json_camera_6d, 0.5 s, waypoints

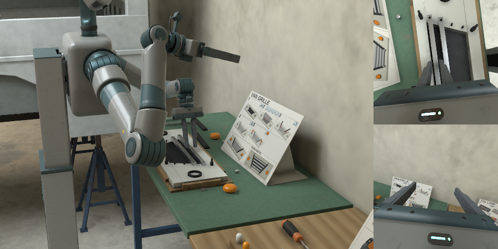R 124 -225 1635, 86 14 49, 46 23 -86, 128. L 19 90 2165, 11 99 -1, -95 10 -29, 25. Base. Camera 816, -1 -95 -32
{"right": {"position": [0.124, -0.225, 1.635], "rotation": [0.233, -0.963, -0.133, 0.458, 0.229, -0.859], "gripper": 0.128}, "left": {"position": [0.019, 0.090, 2.165], "rotation": [0.288, -0.046, -0.957, -0.951, 0.101, -0.291], "gripper": 0.025}, "base": [0.000, 0.000, 0.000]}

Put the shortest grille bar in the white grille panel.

{"right": {"position": [0.124, -0.225, 1.635], "rotation": [0.233, -0.963, -0.134, 0.458, 0.230, -0.859], "gripper": 0.128}, "left": {"position": [-0.007, 0.023, 2.229], "rotation": [0.517, -0.078, -0.852, -0.833, 0.182, -0.522], "gripper": 0.028}, "base": [0.000, 0.000, 0.000]}
